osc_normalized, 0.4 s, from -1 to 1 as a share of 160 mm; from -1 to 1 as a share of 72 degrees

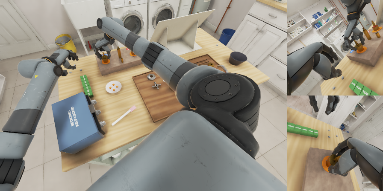R 759 -260 87, -1 4 -100, 73 69 1, 35, tips 17 20 124, 26 72 125, 6 71 124, -13 40 66. L 745 -79 148, 33 -33 -88, -62 63 -47, 32, tips 17 -23 124, 26 -71 125, 6 -71 124, -15 -71 121. Base. Head -40 57. Camera 104 -45 588, 42 -36 -83, -65 -76 0

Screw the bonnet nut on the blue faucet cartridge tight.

[-0.002, -0.003, -0.001, -0.005, 0.020, -0.448, 0.63, 0.008, 0.080, -0.028, -0.004, -0.055, -0.014, 0.000, -0.050, -0.014, 0.000, 0.000, -0.017, 0.000, 0.000, 0.000, 0.000, 0.000, 0.000, 0.34, 0.000, 0.000, 0.000, 0.000, 0.000, 0.000, 0.000, 0.000, 0.000, 0.000, 0.000, 0.000, 0.000, 0.000, 0.000, 0.000, 0.000]
